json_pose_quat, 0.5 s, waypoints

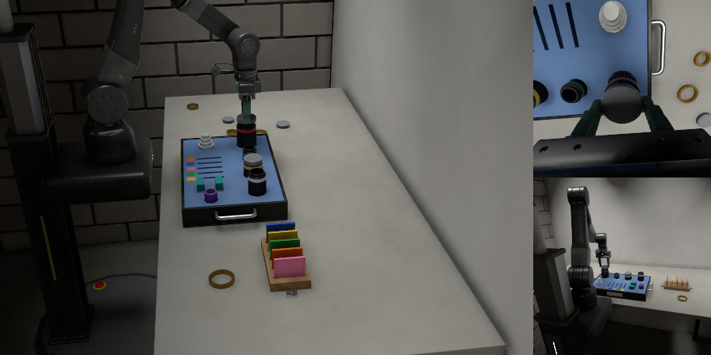R 466 40 150, 0 0 -100, 0 100 0, 59. Base. Camera 314 -1698 903, 11 87 -49, 99 -13 -1
{"arm": {"position": [0.466, 0.040, 0.150], "rotation": [0.000, -0.001, -1.000, 0.001], "gripper": 0.059}, "base": [0.000, 0.000, 0.000]}

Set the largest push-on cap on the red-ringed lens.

{"arm": {"position": [0.466, 0.041, 0.141], "rotation": [0.000, -0.002, -1.000, 0.000], "gripper": 0.049}}
